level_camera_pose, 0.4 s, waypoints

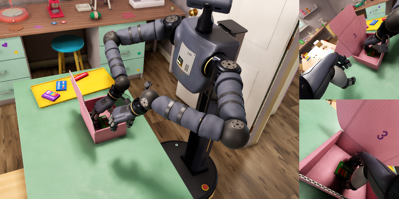R -157 982 977, 0 100 0, -88 0 -47, 61, tips 15 8 125, 21 85 126, 4 85 126, -12 85 122, -27 87 109. L -53 829 811, 2 99 14, 99 0 -13, 37, tips 15 -21 124, 21 -73 125, 4 -73 125, -13 -73 122, -28 -75 109. Base. Camera 1853, 5 64 76, 100 -7 0
R461746494500600500412500453061t500500500i500500500m500500500r500500500l500500500 L487707453502599514599500487037t500500500i500500500m500500500r500500500l500500500 B500500500

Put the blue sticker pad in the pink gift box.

R461725496500600500412500453062t500499500 L487707453502599513599500487036i500501500
